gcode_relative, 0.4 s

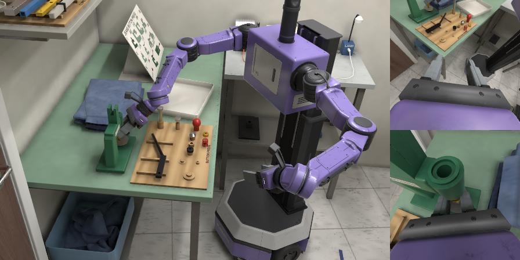R 748 -55 80, 78 -6 -62, -8 -100 0, 26. L 462 480 205, 8 -85 -52, -100 -7 -5, 57. Base. Camera 1045 1252 1027, -35 -74 -58, -91 42 3

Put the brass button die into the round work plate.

T1 G91 G1 X0.5 Y0.7 Z-5.1 A-0.2 B0.0 C0.2 S0.0
